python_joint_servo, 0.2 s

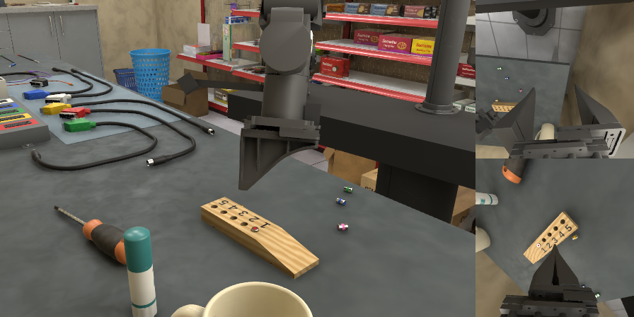R joints 35 45 71 48 92 -88, 515 -41 64, 26 13 -96, -80 -53 -29, 0. L joints 12 3 102 71 89 15, 315 232 172, 7 -4 -100, -5 100 -4, 75. Camera 900 324 317, -66 -65 -38, -70 72 0
right.servo_j([0.614, 0.779, 1.235, 0.836, 1.612, -1.539])
right.gripper.move(0.000)
left.servo_j([0.205, 0.057, 1.775, 1.234, 1.548, 0.257])
left.gripper.move(0.075)

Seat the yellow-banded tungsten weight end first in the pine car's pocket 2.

right.servo_j([0.614, 0.782, 1.227, 0.844, 1.615, -1.540])
